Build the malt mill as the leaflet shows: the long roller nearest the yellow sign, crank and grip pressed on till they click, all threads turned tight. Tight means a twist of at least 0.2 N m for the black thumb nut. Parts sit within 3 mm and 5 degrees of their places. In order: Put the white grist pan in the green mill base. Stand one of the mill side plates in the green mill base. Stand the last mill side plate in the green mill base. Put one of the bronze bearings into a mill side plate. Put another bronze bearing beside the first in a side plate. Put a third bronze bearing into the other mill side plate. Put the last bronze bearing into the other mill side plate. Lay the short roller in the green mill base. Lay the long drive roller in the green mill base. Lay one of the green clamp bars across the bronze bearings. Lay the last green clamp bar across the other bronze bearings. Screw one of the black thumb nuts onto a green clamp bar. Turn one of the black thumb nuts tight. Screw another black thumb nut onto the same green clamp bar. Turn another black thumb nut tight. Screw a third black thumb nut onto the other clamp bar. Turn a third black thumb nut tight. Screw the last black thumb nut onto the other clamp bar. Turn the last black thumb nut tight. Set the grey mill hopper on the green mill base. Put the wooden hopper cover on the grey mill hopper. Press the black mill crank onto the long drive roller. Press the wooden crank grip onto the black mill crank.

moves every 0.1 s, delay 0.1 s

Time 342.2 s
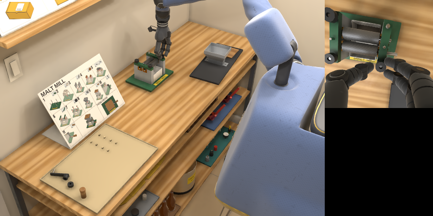C539 R502787728499600500546501589020t500478676i515521678m485521678e594661677

Rt500504500m500496500
Rt500499500i500499500m500499500
Rt500504498i500493498m500496498
Rt500510496i500490497m500492497
Rt500512495i500490497m500491496
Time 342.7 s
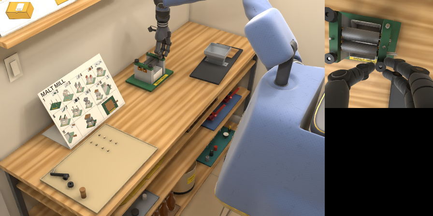C539 R502787728499600500546501589016t500480676i515520678m485519678e594661677

Rt500508497i500494498m500495498
R500498498500515500500e501516505
R500498499500535500500m500495499
R500498499500546500500i500493498m500493498
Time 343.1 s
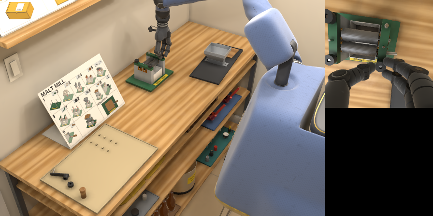C539 R502787728499600500553500585013t500482675i515519677m485518677e595663678

R499498499500549500500t500509497i500492498m500493498
R500498500499550500500t500511496i500490497m500491497
R500498500499551500500m500492497
R500498500500551500500i500491497e497513503
